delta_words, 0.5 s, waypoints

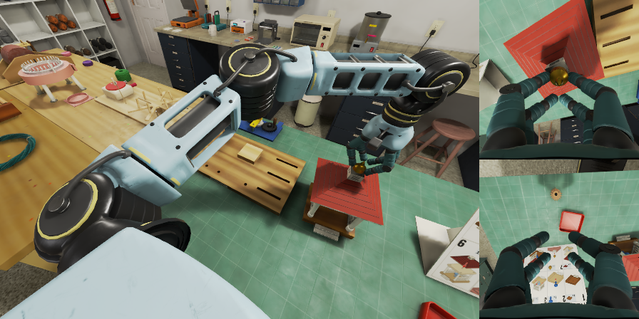R 490 271 -94, 0 100 0, -83 0 55, 26, tips 19 -22 131, 19 21 131, -19 22 131, -19 -21 131. L 319 355 313, 0 100 0, -64 0 77, 21, tips 19 19 131, 19 -19 131, -19 -9 128, -19 8 128. Base. Camera 590, 0 74 67, 100 0 0

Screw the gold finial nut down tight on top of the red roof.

R tipaway 0 close 1i500500500m500500500r500500500 L right 3 near 20 cw 69 close 16t500487496i500521492m500510496r500490495 B500500500
